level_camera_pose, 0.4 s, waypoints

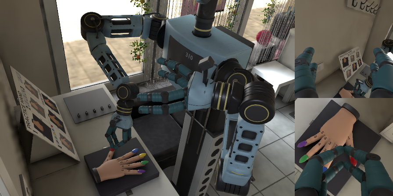R -75 806 684, -17 90 -40, -92 0 39, 0, tips 19 -6 130, 19 7 130, -19 6 130, -19 -7 131. L 35 352 480, -93 10 34, 33 -11 94, 112, tips 19 66 131, 19 -66 131, -19 -66 131, -19 66 131. Base. Camera 1804, 4 63 77, 100 -6 0
R481701421483590460408500539000t500500500i500500500m500500500r500500500 L509588370407510534533489594112t500500500i500500500m500500500r500500500 B500500500

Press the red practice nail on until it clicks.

R491696420470589466425500566000t500502499i500496499m500497499r500504499
